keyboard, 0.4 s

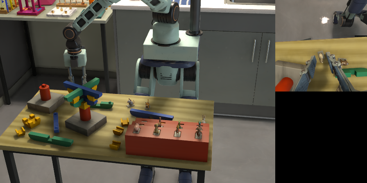R -304 871 1612, 0 100 1, 100 0 2, 36. Base. Camera 927, -1 49 87, 100 3 0

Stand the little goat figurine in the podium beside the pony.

> f23 x35
